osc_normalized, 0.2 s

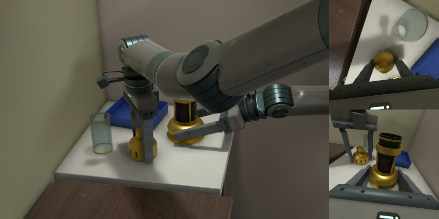R 602 -170 29, 93 11 -35, 11 -99 0, 99. L 671 -50 19, 0 0 -100, 64 -77 0, 72. Base. Camera 239 948 675, 31 -84 -45, -94 -33 -4

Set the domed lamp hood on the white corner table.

[0.000, 0.000, 0.000, 0.000, 0.000, 0.000, -0.39, 0.000, 0.000, 0.000, -0.005, -0.003, -0.002, -0.35, 0.000, 0.000, 0.000]
